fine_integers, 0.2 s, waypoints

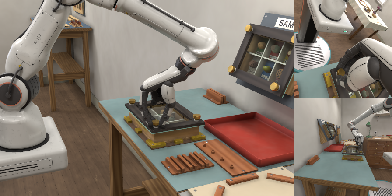R 473 -146 91, 0 0 -100, -68 73 0, 16, tips 21 49 176, 34 86 178, 9 86 177, -14 61 79, -31 60 72. Base. Camera 14 -1145 555, 37 87 -33, 92 -39 1
47314,-14591,9070,-11435,29218,57,1599,2147,4896,17609,3420,8646,17809,883,8604,17698,-1410,6130,7913,-3130,5996,7190,0,0,0

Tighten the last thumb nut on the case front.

47402,-14622,9114,-11440,29162,43,140,2248,5691,17414,3214,8057,17612,884,8252,17563,-1429,6171,7886,-3073,5993,7188,8,-10,2
